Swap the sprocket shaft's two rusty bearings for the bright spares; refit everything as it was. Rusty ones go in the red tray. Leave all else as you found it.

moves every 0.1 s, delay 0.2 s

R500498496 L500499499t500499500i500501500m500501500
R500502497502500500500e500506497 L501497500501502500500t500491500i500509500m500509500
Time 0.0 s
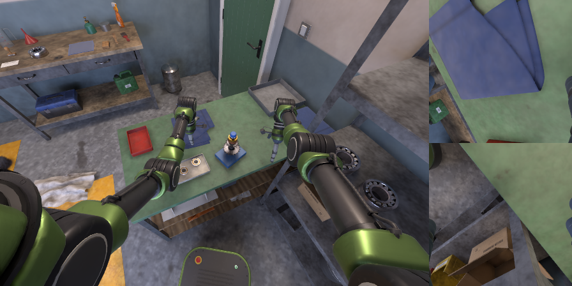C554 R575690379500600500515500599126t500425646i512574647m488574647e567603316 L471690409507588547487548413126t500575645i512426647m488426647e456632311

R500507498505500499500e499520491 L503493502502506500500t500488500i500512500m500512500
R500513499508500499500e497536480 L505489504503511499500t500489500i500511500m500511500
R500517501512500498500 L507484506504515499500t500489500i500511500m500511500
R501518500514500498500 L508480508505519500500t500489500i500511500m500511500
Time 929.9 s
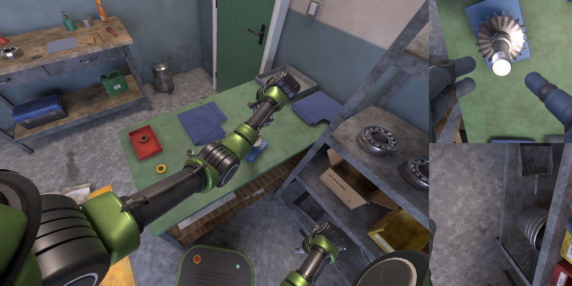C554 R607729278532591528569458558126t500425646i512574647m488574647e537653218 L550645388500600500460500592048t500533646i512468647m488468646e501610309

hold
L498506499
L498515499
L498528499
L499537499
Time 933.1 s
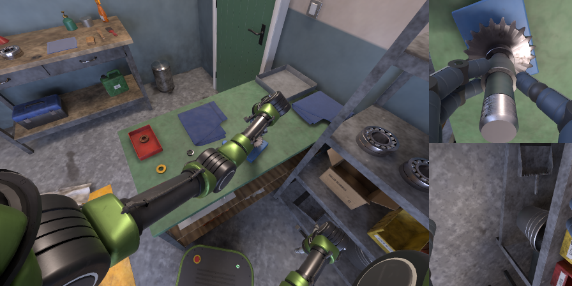C554 R608729278532591528569458558126t500425646i512574647m488574647e537653217 L550659388500600500460500592025t500522644i512483645m488477646e500614308

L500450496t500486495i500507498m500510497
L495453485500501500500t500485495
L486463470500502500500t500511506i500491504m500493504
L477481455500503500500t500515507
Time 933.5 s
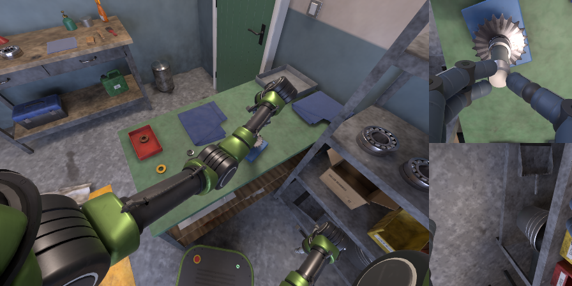C554 R607729278532591528569458558126t500425646i512574647m488574647e537653217 L550643387500600500461500592000t500505639i512491642m488490642e500611309

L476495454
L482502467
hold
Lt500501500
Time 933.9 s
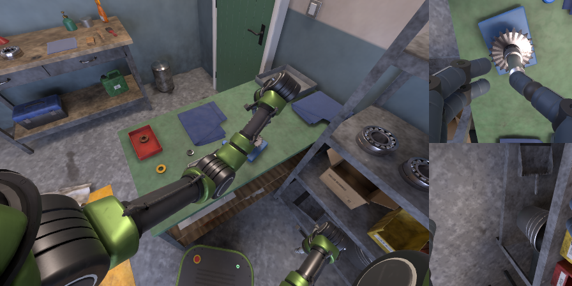C554 R607729278532591528569458558126t500425646i512574647m488574647e537653218 L544639374501600501463499593021t500520645i512481647m488481647e497623302

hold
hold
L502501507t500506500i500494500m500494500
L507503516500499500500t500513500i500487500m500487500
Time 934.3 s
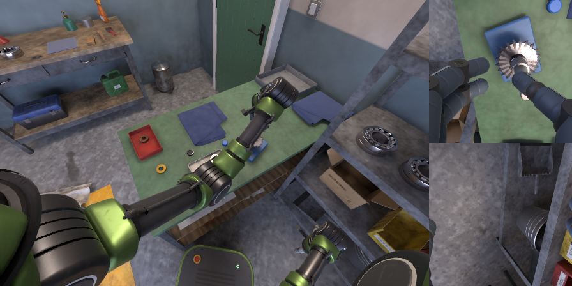C554 R607729278532591528569458558126t500425646i512574647m488574647e537653218 L543640373500600500463500593022t500520645i512481647m488481647e496623301

L513507528m500488500
L517509536500498500500
L516509535
L512507528
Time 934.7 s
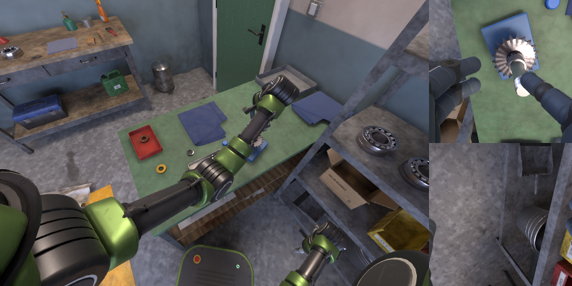C554 R607729278532591528569458558126t500425646i512574647m488574647e537653218 L546641379500600500462500593045t500532646i512470647m488470647e499617305

L507504517
hold
hold
hold
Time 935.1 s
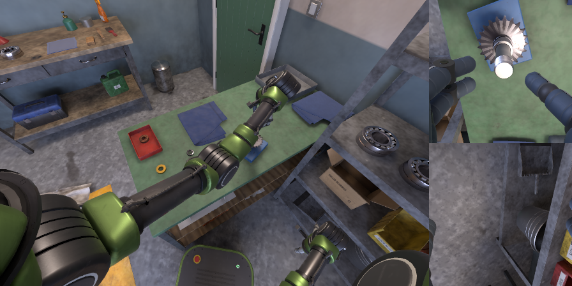C554 R607729278532591528569458558126t500425646i512574647m488574647e537653217 L550644387499600499461500592048t500533645i512468647m488468647e501610309

hold
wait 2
L499499499
hold
hold
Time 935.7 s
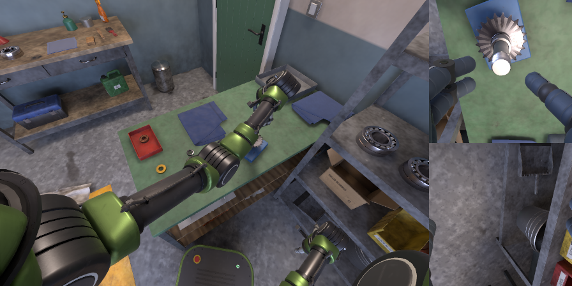C554 R607729278532591528569458558126t500425646i512574647m488574647e537653218 L550644388500600500461500592048t500533645i512468647m488468647e501610310

L499507499
L499516500
L499530499
L499539499
L499545499
L499547499
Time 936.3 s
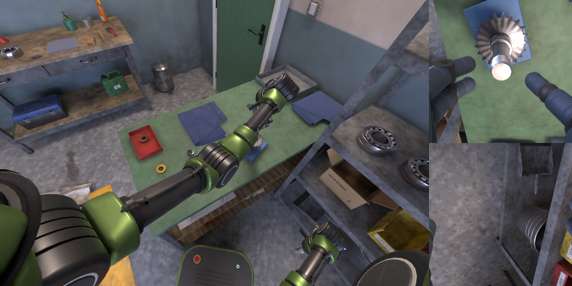C554 R607729278532591528569458558126t500425646i512574647m488574647e537653218 L551650388500600500461500592048t500533645i512468647m488468647e500612309

L499543499
L499536499
L499526499
L498519499
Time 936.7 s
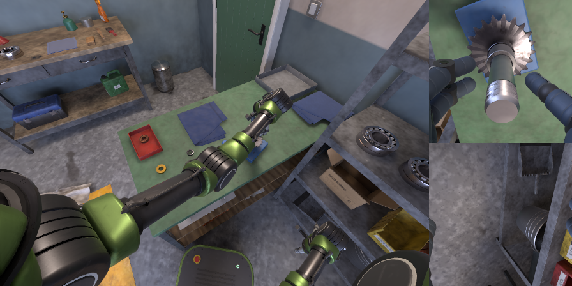C554 R607729278532591528569458558126t500425646i512574647m488574647e537653218 L551666388500600500461500592048t500533645i512468647m488468647e499614308

hold
L498505499
hold
hold
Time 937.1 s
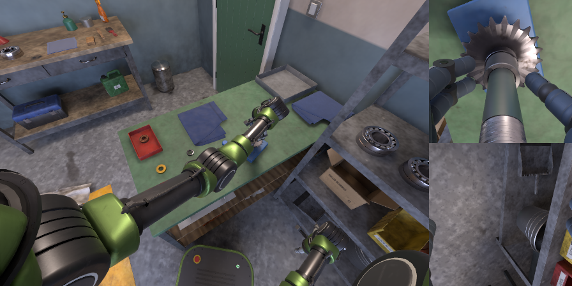C554 R607729278532591528569458558126t500425646i512574647m488574647e537653218 L551671388500600500461500592048t500533645i512468647m488468647e499614308

hold
Lt500496500i500504500m500505500
Lt500488500i500512500m500513500
Lt500488500i500512500
Lt500495499i500504499m500504499
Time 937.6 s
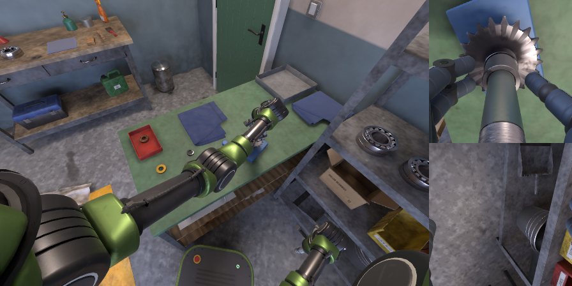C554 R607729278532591528569458558126t500425646i512574647m488574647e537653218 L550672388500600500461500592039t500529646i512472647m488473647e499614308

Lt500491496i500506497m500506497
Lt500484493i500511496m500511495
L499497498t500483494i500512497m500512496
L499488498t500483494i500512497m500513496
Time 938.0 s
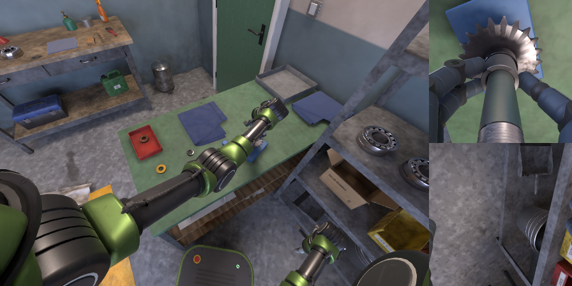C554 R607729278532591528569458558126t500425646i512574647m488574647e537653217 L550672388500600500461500592027t500523644i512479645m488479646e499614307

L499477498
L500464498t500483494
L500456498
L500452498
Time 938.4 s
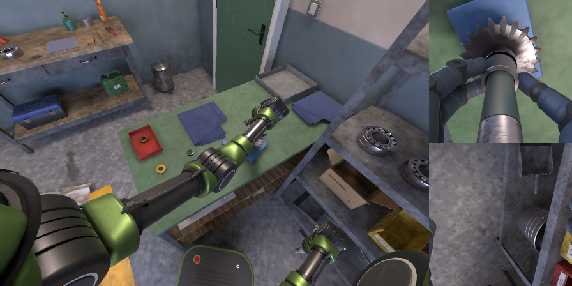C554 R607729278532591528569458558126t500425646i512574647m488574647e537653217 L550666388500600500461500592026t500523644i512480646m488479646e499614307

L499451498
L499450498
L498450496
L493455485
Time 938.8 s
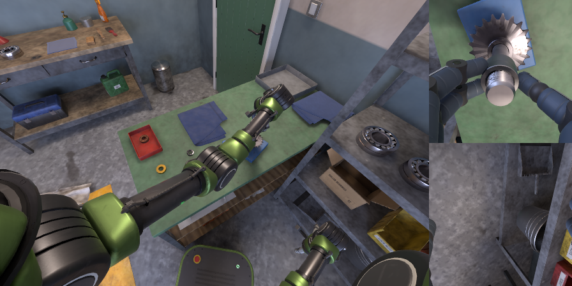C554 R607729278532591528569458558126t500425646i512574647m488574647e537653217 L550653388500600500461500592026t500523644i512480646m488479646e500612308

L486464471500501500500t500485495i500510496m500511497
L478481455t500487496i500509497m500510497
L472498445500502500500t500485495i500511496m500512496
L469513440500502500500t500484495i500513496m500513496
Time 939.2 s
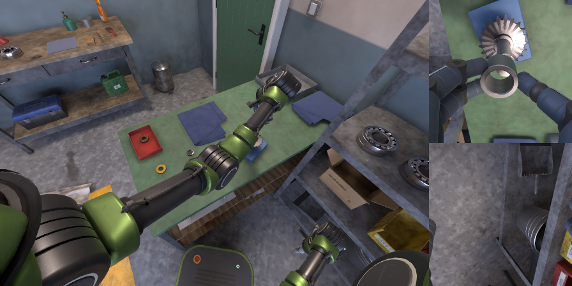C554 R607729278532591528569458558126t500425646i512574647m488574647e537653217 L547639381500600500462500592026t500523644i512479646m488479646e499616306

L469523440499503500500
L473535445
L477546453499502500500
L483557466
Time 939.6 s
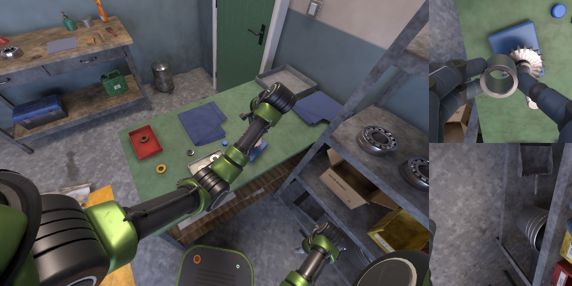C554 R607729278532591528569458558126t500425646i512574647m488574647e537653218 L538645362501600501464500593026t500522644i512479646m488479646e491633293

L488564477
L492568488
L496570494
L498570497
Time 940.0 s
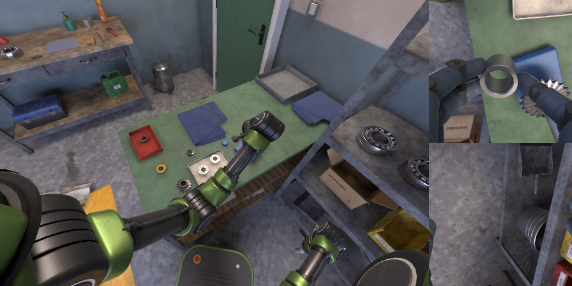C554 R607729278532591528569458558126t500425646i512574647m488574647e537653218 L534662354500600500465500594026t500522644i512479646m488479646e482643283

L499567498
L498558499
L498546499
L499531499
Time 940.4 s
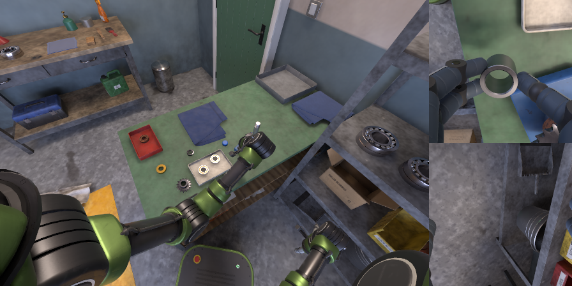C554 R607729278532591528569458558126t500425646i512574647m488574647e537653218 L534685353500600500465500594026t500522644i512479646m488479646e477646278

L499520499
L499510499
hold
hold
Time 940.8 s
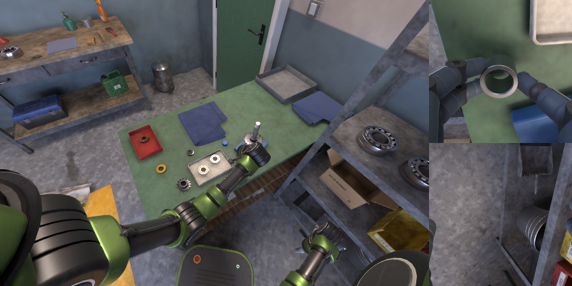C554 R607729278532591528569458558126t500425646i512574647m488574647e537653218 L534696353500600500465500594026t500522644i512479646m488479646e476647278

hold
Lt500488496i500510496m500510497
Lt500496499i500504499m500504499
L499498499t500501500i500499500m500499500
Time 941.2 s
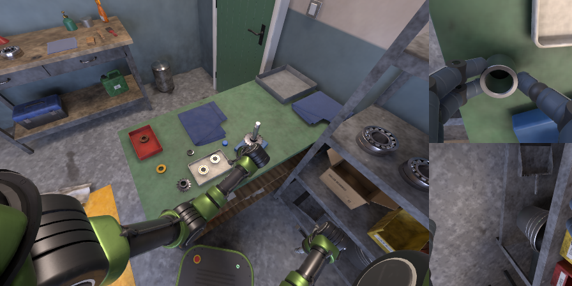C554 R607729278532591528569458558126t500425646i512574647m488574647e537653218 L534697353500600500465500594026t500522644i512479646m488479646e476647278

L499496499t500502500i500498500m500498500
L499488499t500503500i500497500m500497500
L499478499t500504500i500496500m500496500
L500462500t500510500i500490500m500490500
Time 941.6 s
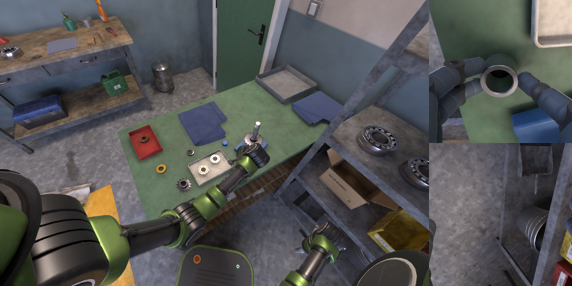C554 R607729278532591528569458558126t500425646i512574647m488574647e537653218 L534695353500600500465500594032t500526645i512476646m488476646e476647278

L499450499i500490500
L500439500t500506500m500493500
L499434500t500503500
L500432501t500501501i500499501
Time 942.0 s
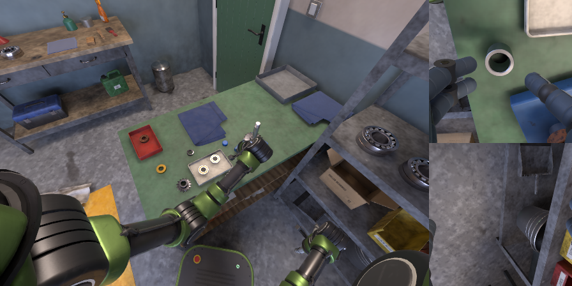C554 R607729278532591528569458558126t500425646i512574647m488574647e537653218 L534679353501600500465500594051t500535645i512466646m488467646e478646279

L501433504501500498500
L505435512501498494500
L508439521502497490500
L512449530503495485500
